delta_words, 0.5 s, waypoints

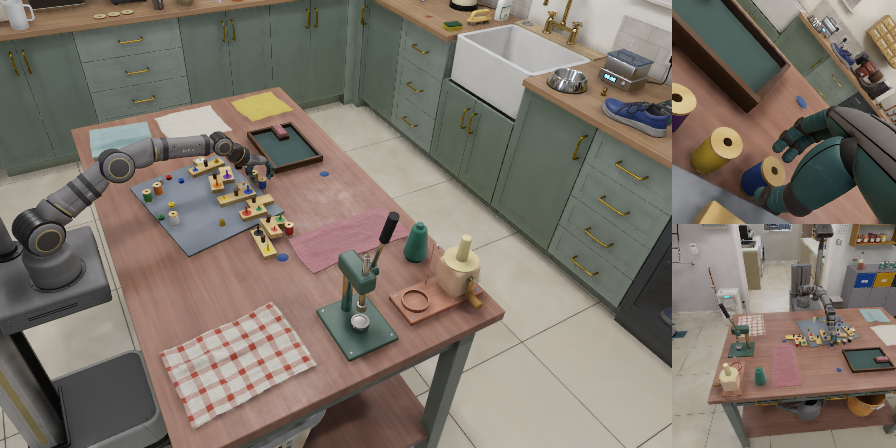R -218 1041 1447, 11 99 6, 89 -12 44, 35, tips 12 16 105, 20 64 105, 5 64 105. Base. Camera 1084, 2 65 76, 100 -4 0

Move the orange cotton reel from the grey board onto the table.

R up 47 away 1 open 1t500499500i500500500m500500500 B500500500
